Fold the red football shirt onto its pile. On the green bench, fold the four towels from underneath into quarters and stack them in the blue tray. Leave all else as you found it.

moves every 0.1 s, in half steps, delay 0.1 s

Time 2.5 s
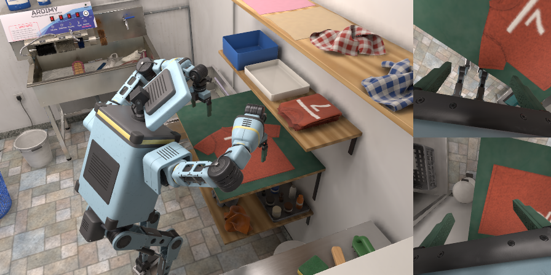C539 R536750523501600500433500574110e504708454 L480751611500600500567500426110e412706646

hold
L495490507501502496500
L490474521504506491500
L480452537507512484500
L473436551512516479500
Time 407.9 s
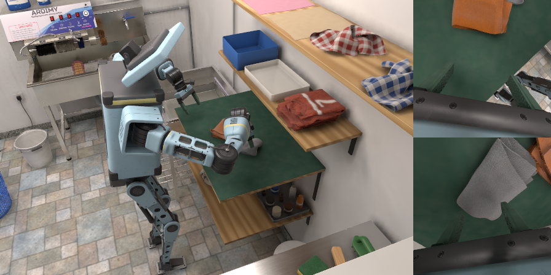C539 R538783583524594522468486594068e504731497 L467776651544585471446500416101e388721720

R485500497501536514500
R485500497501536512500
R485498497503538512500
R485498497503538514500
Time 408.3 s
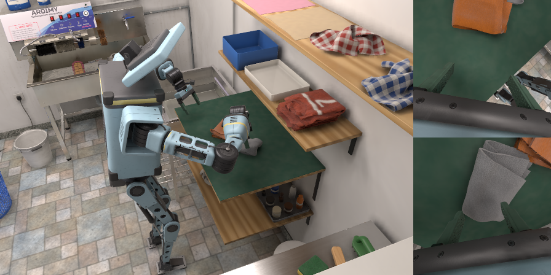C539 R535783583520596518496483598068e505731498 L467776651544585471446500416101e388721720

R485498497503536514500
R485500499503536514497
R484500500503536514500
R484498500503536512500
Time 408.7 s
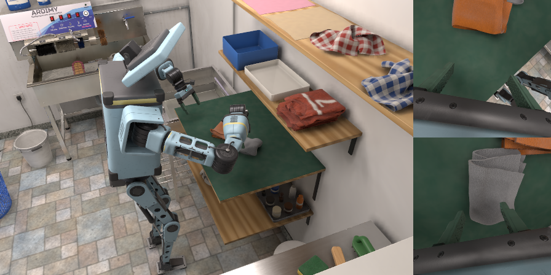C539 R532783582515598515526482595065e505733500 L467776651544585471446500416101e388721720

R487498497500528510500
R491498498502520508500
R496500499501512504500
hold
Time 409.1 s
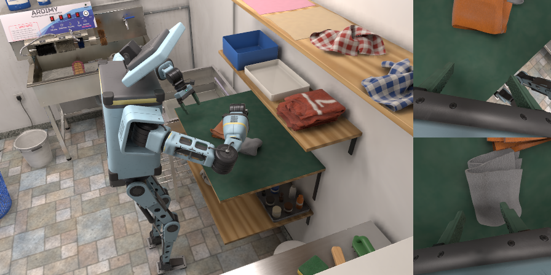C539 R529782582511598514545483588065e504734500 L467776651544585471446500416101e388721720

hold
hold
R502508502
R502516502500500502497e500500502
R501526504
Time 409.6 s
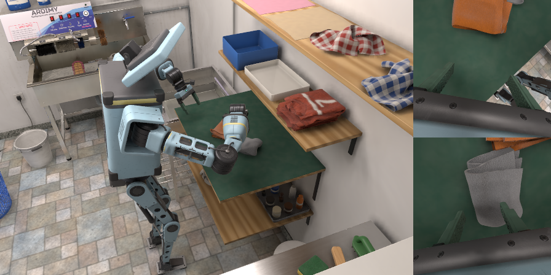C539 R529784582510599514545483588064e504735500 L467776651544585471446500416101e388721720

R503532505500502502500
R501538506501502504500
R503536503
R503536503
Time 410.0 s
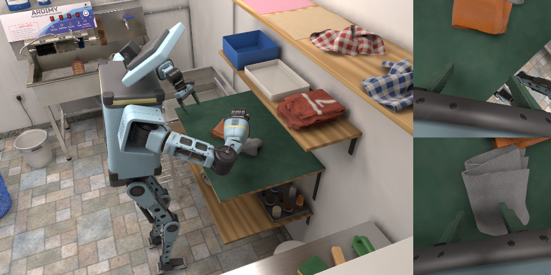C539 R530791583508599514547484587062e504737502 L467776651544585471446500416101e388721720

R500536502500500502500
R500528502
R500520500
R496510501
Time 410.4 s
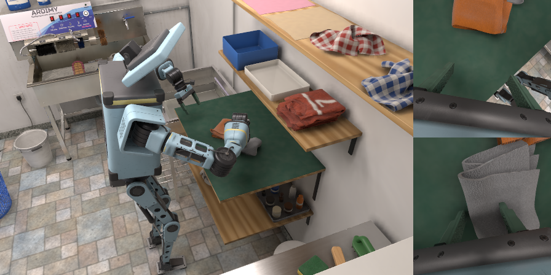C539 R530797583507599514547484587062e503740503 L467776651544585471446500416101e388721720

R491504504
R487502507
R487502507500500500500
R487502507
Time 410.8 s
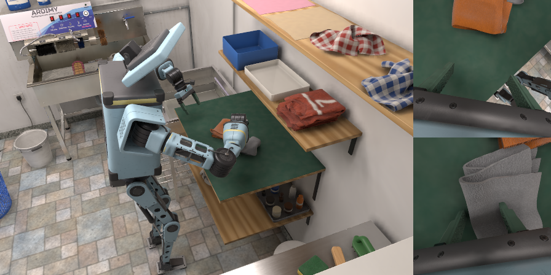C539 R528798584508599514547484587062e502741503 L467776651544585471446500416101e388721720

R487502507
R491506504
R497508503
R498508500
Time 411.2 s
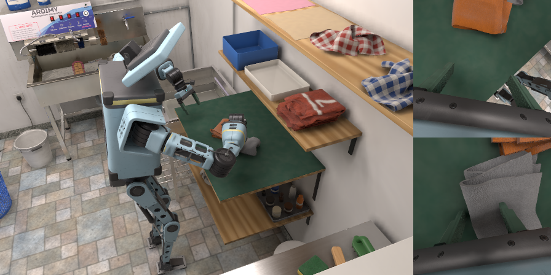C539 R527799585508599515547483586063e502742503 L467776651544585471446500416101e388721720

hold
hold
R499504504500498500496
R499502506502498500500
R500502508502500500496
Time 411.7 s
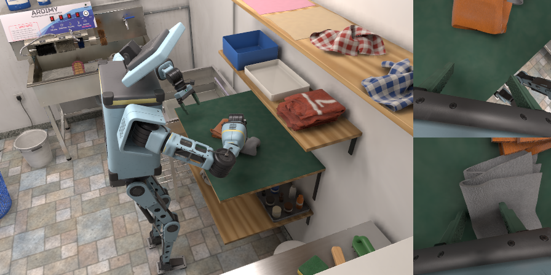C539 R527799585509598515547482587062e502742503 L467776651544585471446500416101e388721720

R502502508504500499500
R504502509
R504502507504498499500
R504502507505500497496
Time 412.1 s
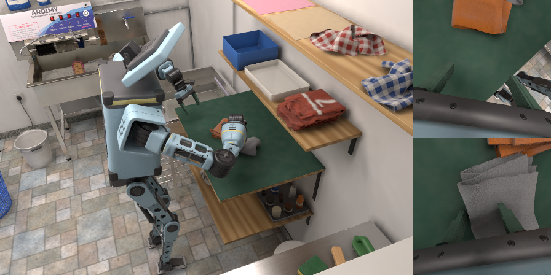C539 R527799587510598518547480586058e502742503 L467776651544585471446500416101e388721720

R504500507507500496500
R504500507507500496496
R504500507507500496500
R503500505507500496496
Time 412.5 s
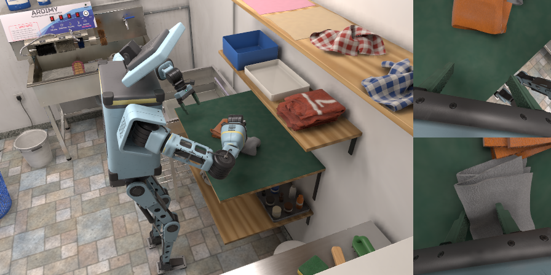C539 R528798588512597522546475585050e501743502 L467776651544585471446500416101e388721720

R506500507507500496500
R506500507503500497496
R504500507502500500500e503494503
R504502507500500500496
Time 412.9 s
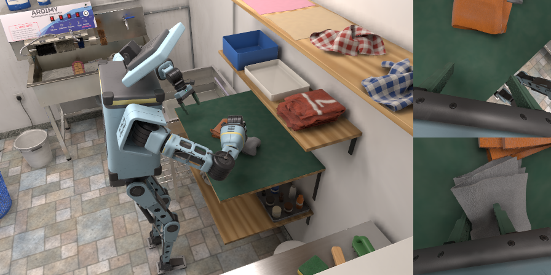C539 R529798589514595526545470584042e501744501 L467776651544585471446500416101e388721720

R506502507
R503502505500500500496
hold
R502502500500500500496
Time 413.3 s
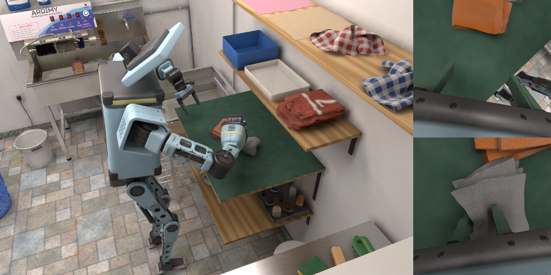C539 R529798590514595526546470584035e501743502 L467776651544585471446500416101e388721720

hold
R502504500500500500496
hold
R502504500500500500496
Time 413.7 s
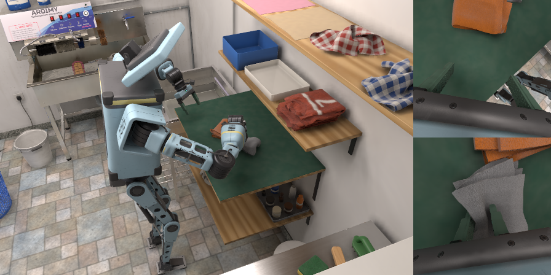C539 R529798591514595527546470584028e501743502 L467776651544585471446500416101e388721720

hold
R502504498498500500496
hold
R501504496498500500496
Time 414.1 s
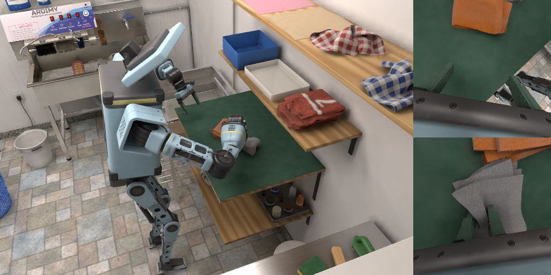C539 R529798591514595527545470584022e501743502 L467776651544585471446500416101e388721720

hold
R501498496496500499496
R502490498491500496500
R500486498490500494496
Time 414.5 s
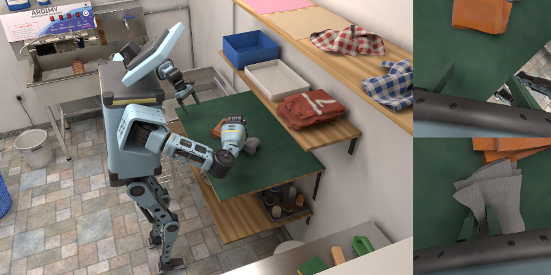C539 R529797591515596525545471584017e502743502 L467776651544585471446500416101e388721720

R500484500490500494500
R500484500492500492496
R500484500494500491500
R498486500496498491497
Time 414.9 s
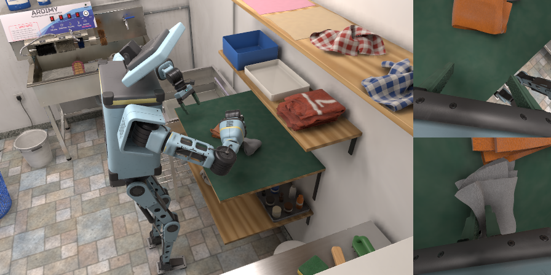C539 R529794591520596519543474586013e503741505 L467776651544585471446500416101e388721720

R498488502495498489500
R499486504495498489497
R499484504495498489500
R497480507492494483497
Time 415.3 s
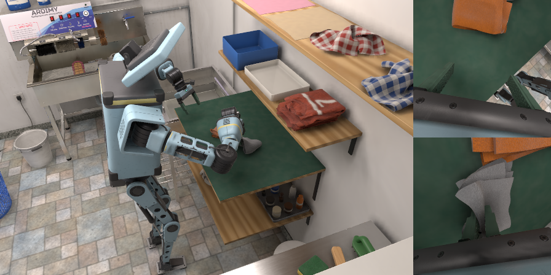C539 R529791591527595516540473588011e504739506 L467776651544585471446500416101e388721720

R498476511491492479500
R497472513491492477500
R497470513488492476500
R495472515488490476500
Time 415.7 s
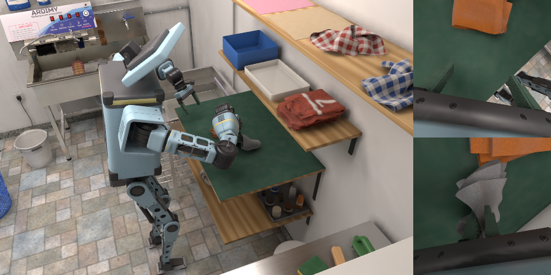C539 R528785594541591512531474591010e505737510 L467776651544585471446500416101e388721720

R495472515487488478500e509476529
R494476518485488481500
R494476520485488481500
R492480520485484481500
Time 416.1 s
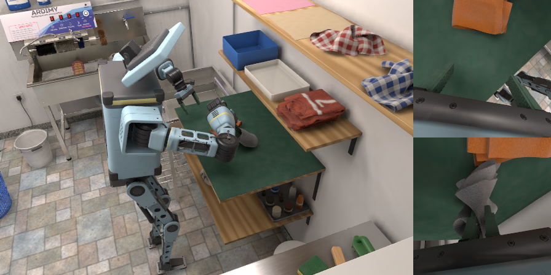C539 R527780597554584507520479596010e507732516 L467776651544585471446500416101e388720720

R493478522488482482500
R491482525488482484500
R492482526488482484500
R492486526486480485500
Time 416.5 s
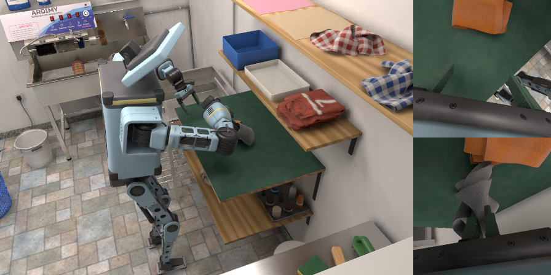C539 R525775602563577507505487599010e507729523 L467776651544585471446500416101e388721720

R492488526487480487500
R492490526487478489500
R492492526488476490500e502480518
R492492528490476492500e502478518
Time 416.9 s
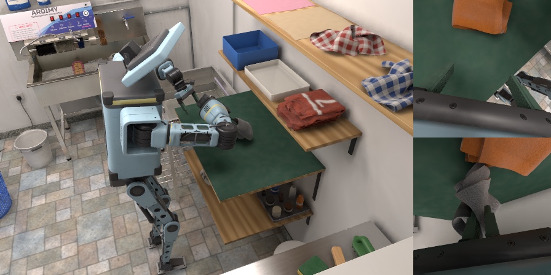C539 R524773608569572510489497599010e507727529 L467776651544585471446500416101e388721720

R494494528488476492500
R495494524490480494500
R494496518493486495500
R496498509496490499500
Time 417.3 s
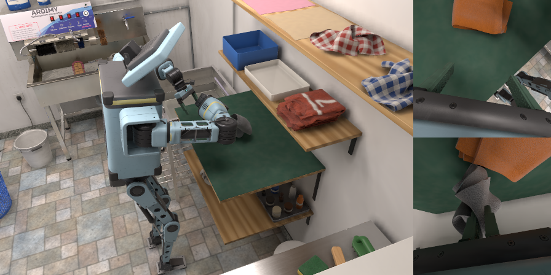C539 R522772614571569516474505596010e508723532 L467776651544585471446500416101e388721720

hold
hold
hold
hold
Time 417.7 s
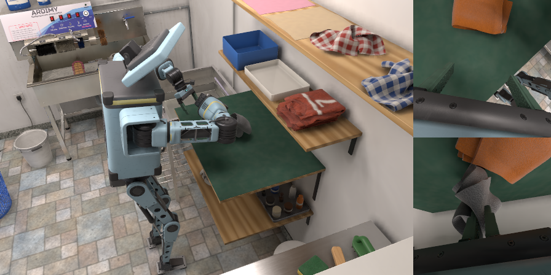C539 R522771614570569517471506595010e508722533 L467776651544585471446500416101e388721720

R500500500500500498500
hold
hold
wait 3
R499500506496494501500
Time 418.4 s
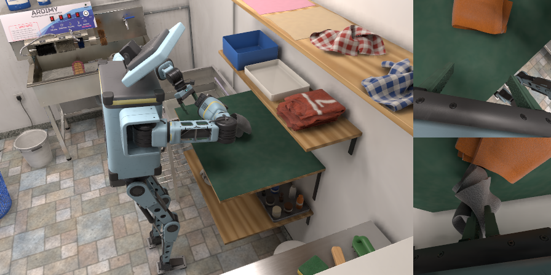C539 R522772614571569517471506596010e508722533 L467776651544585471446500416101e388721720

R497502515492490502500
R495502522490484500500
R492504526485478499500
R492504528484476500500
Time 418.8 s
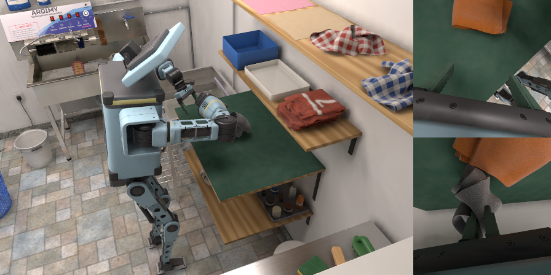C539 R521772618569570519463512592010e507722535 L467776651544585471446500416101e388721720

R494506528484476502500
R494508528482478504500e497484521
R494508526483478506500e497484521
R493510524483480508497e496488519
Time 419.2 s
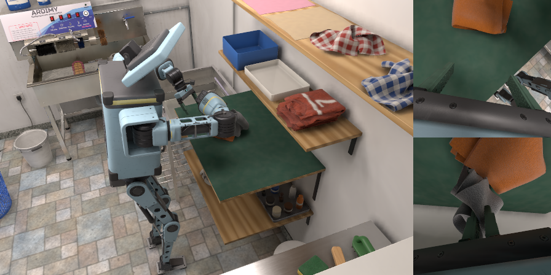C539 R520773624564574521448522582010e507719539 L467776651544585471446500416101e388721720

R495514522481480508500
R497514521481480508500
R496514519482482510500
R496514517482482512500
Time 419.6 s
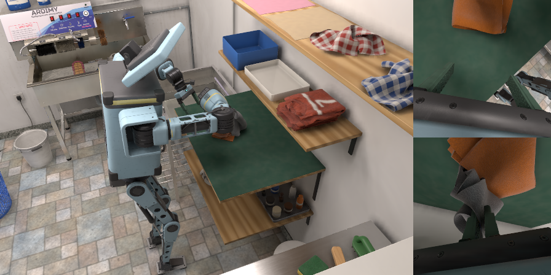C539 R519776629556580520435528570010e505717544 L467776651544585471446500416101e388721720

R495516515483482514500
R497518513483486516500
R496520511481486517500
R498520511482486518500
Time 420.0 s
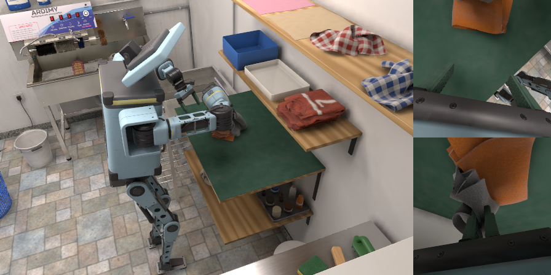C539 R518780632545588515424529559010e504717548 L467776651544585471446500416101e388721720

R498520509484488518500
R497518507481490517500
R497518505479492517500
R501516504477494515500
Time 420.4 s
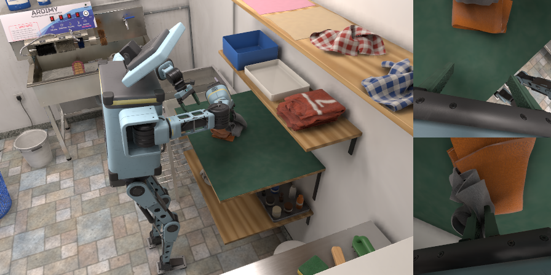C539 R518784634532595505416526548010e501719554 L467776651544585471446500416101e388721720

R500516502476496514500
R500512502482498510500
R500510500488498509500
hold
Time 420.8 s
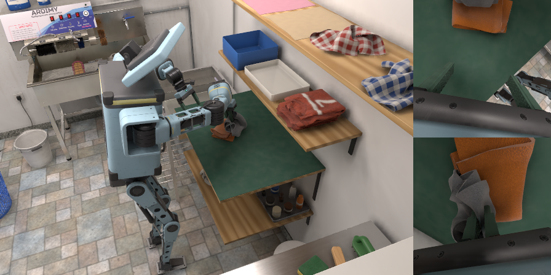C539 R518787634523597491413524543010e496720563 L467776651544585471446500416101e388721720

hold
hold
hold
hold
R495500503502500508516
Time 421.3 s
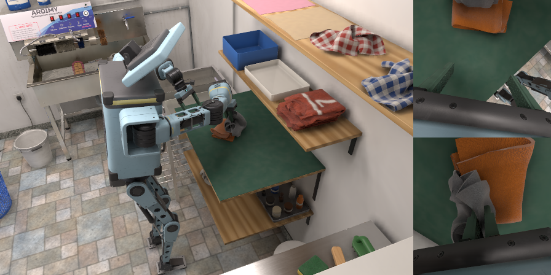C539 R518788634522597490412524542010e495721565 L467776651544585471446500416101e388721720

R487500505505500515534
R481500508508498517500
R481498508508498517533
R479496509508500519500
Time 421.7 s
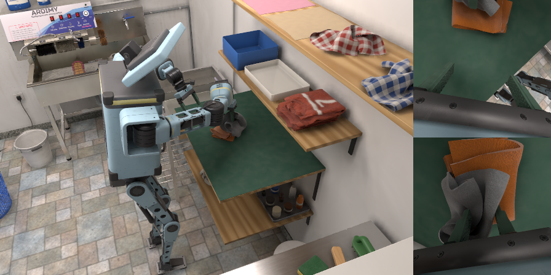C539 R515788635512599494410514542048e495722564 L467776651544585471446500416101e388721720

R480496511509500521517e503500493
R478496511511500522500
R480494511511500520504
R479496509508500519500
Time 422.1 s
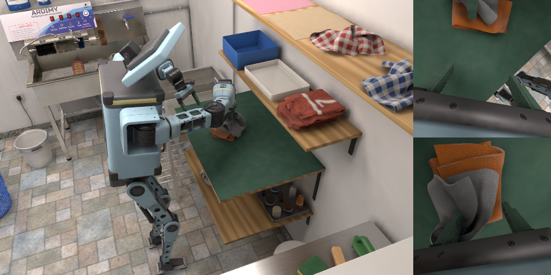C539 R510786637497600502410497543076e496723562 L467776651544585471446500416101e388721720

R479494509508500519500
R479496509508500519500
R481498508507500515500
R489498507504500509500
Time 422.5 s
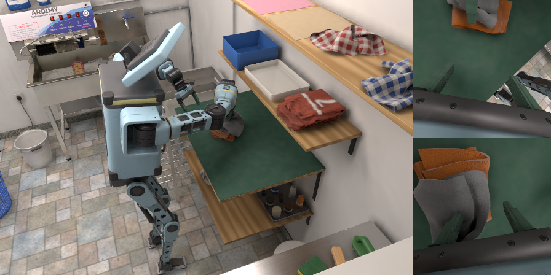C539 R506785639484598508411482542076e496725561 L467776651544585471446500416101e388721720

R497498503
hold
hold
R497482495506500499500
R491464486511502495500
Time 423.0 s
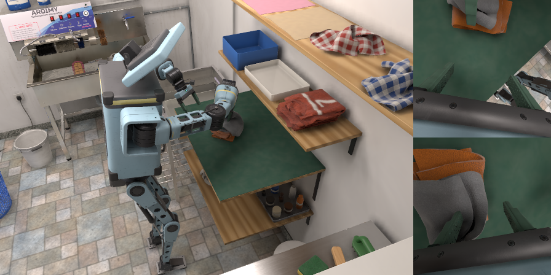C539 R505785640481598509412479542076e496726561 L467776651544585471446500416101e388721720

R486460456508500492500
R479466427504496489500
R478470413501496487500e539480407
R479472408499496488500
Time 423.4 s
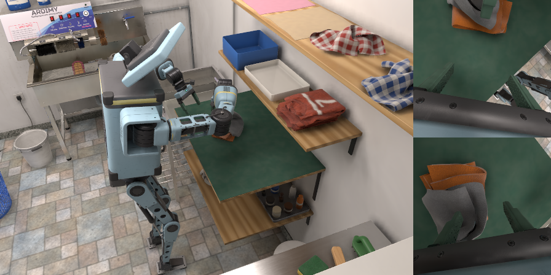C539 R502777631487598515410482540076e503724547 L467776651544585471446499416101e388721720

R485476407497494488500
R489482404495492489497
R495486403493488489500
R500490402492484492500
